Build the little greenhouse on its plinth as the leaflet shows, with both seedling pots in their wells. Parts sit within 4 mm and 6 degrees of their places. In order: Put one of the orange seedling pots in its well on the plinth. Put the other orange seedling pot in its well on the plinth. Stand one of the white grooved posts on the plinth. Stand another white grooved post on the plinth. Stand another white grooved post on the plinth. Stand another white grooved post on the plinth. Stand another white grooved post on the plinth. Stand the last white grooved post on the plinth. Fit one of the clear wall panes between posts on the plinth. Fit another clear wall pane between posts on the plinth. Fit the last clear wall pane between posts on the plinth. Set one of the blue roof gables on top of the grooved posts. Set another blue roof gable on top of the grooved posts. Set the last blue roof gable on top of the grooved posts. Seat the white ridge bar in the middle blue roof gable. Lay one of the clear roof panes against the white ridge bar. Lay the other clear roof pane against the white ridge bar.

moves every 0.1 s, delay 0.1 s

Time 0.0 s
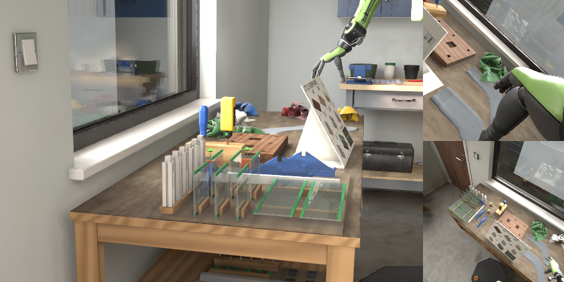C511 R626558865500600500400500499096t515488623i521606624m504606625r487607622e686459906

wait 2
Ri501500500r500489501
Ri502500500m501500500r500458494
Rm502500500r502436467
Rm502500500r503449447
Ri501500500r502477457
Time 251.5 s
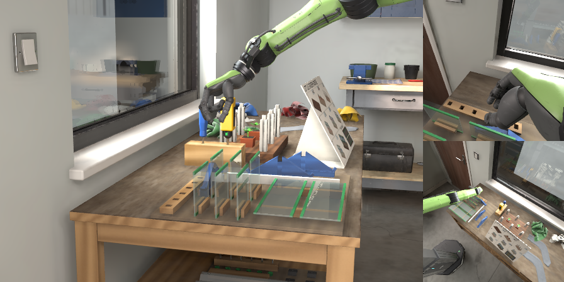C511 R507563634491589456403503525016t515531625i523563625m506562625r490540566e598485637

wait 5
R500501499
R500507499e500507500
R501515500e500515500
R500522500e501521501
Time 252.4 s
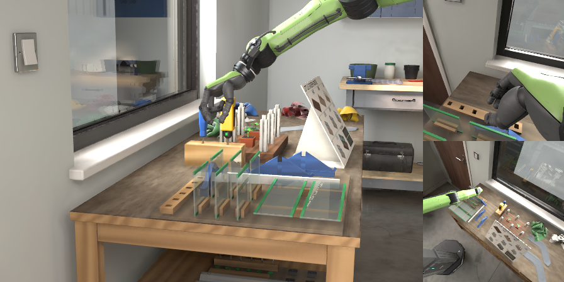C511 R507566634491589456403502525016t515531625i523563625m506562625r490540566e598488638

R499526500e501524501
R499527500e501525501
R499525500e501524501
R499523500e500523500
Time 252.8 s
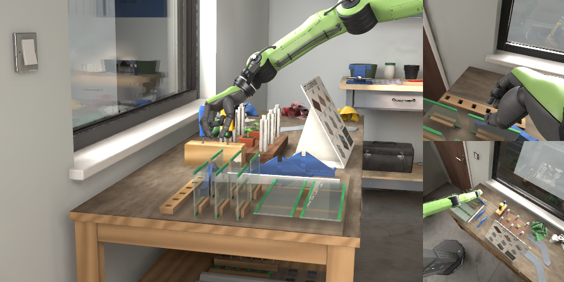C511 R507577634490589456403502526016t515531625i523563625m506562625r490540566e598499638

R499523500e500523500
R499523500e500523500
R499523500e500522500
R499518500e499520499
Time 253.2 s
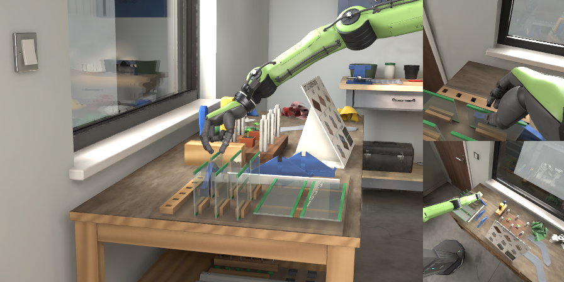C511 R507587634490589456403502526016t515531625i523563625m506562625r490540566e598509638

R499511500e499514499
hold
hold
hold
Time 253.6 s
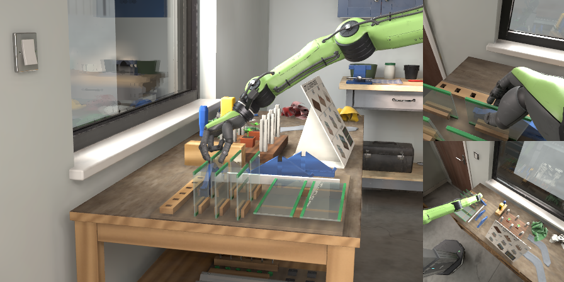C511 R507591634491589456403503525016t515531625i523563625m506562625r490540566e598512637

hold
hold
R500500500t500506500i500495500m500495500
hold
Rt500506500i500495500m500494500
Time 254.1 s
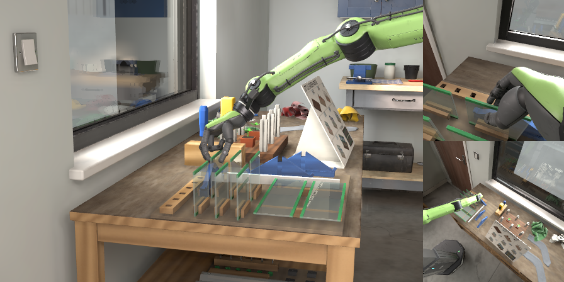C511 R507591634491589456403503525012t515534625i523560626m506560626r490540566e598512637

Rt500506500i500494500m500494500
Rt500506500i500495500m500494500
Ri500494500m500495500
Rt500505498i500498499m500498498
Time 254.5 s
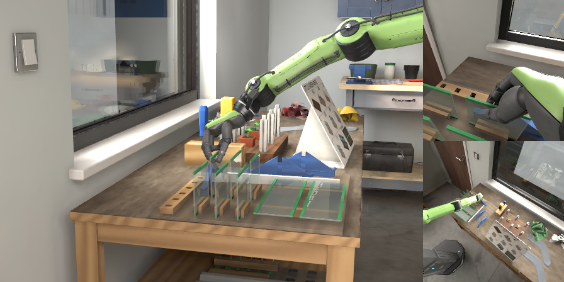C511 R507591634491589456403502525001t515538626i524555626m507554626r490540566e598512637

Rt500510496i499497498m499496497r500500498
Rt501514495i499496498m499495497r500500497
Rt501512496
Ri499495498r500500497
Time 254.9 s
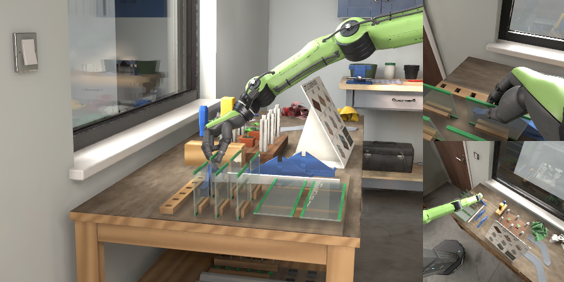C511 R507591634491589456403503525000t515540625i524555626m506554626r490540564e598512637

Rm500494497r500500497
hold
Rr500500497
hold
Rm499496498r499499501
Rr499499501
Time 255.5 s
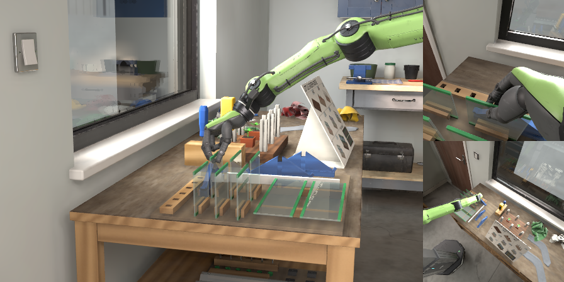C511 R507591634491589456403503525000t515540625i524555625m506554626r490540560e598512637

hold
Rr500499501
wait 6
R500499500
R500495500e500496500
R500489500e500490500
R501482500e500483500
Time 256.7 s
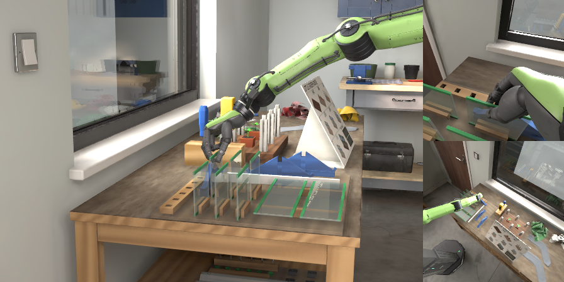C511 R507589634491589456403503525000t515540625i524555625m506555626r490539561e598510637

R501477500e500478500
R501472499e499476499
R501472499e499476499
R501474500e499477499
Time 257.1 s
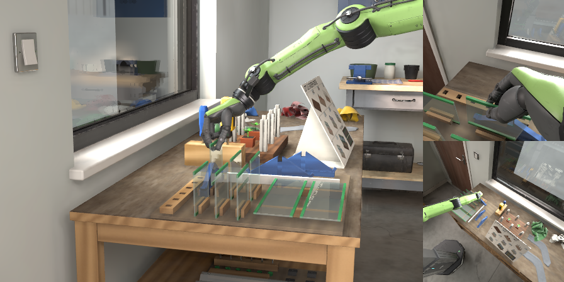C511 R507579634491589455403503525000t515540625i524555625m506555626r490539561e597500637

R502475500e500477500
R502476500e500478500
R502476499e500478500
R502476499e500478500
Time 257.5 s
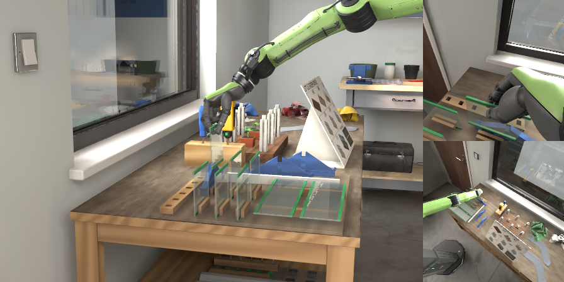C511 R507569634492589455403503525000t515540625i524555625m506555626r490539561e597490637

R502476499e500478500
R502476500e500478500
R502476500e500478500
R502476500e500478500
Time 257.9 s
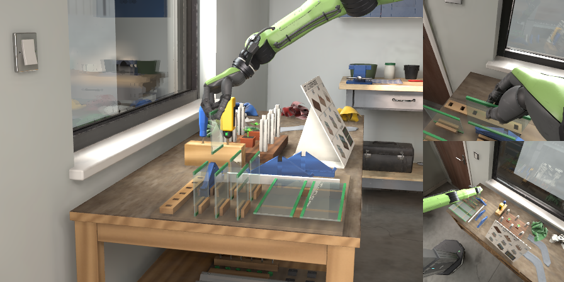C511 R507559634492589455403503525000t515540625i524555625m506555626r490539561e597480637

R502477499e500478500
R501480499e501479501
R501486499e501485501
R501493500e501493501
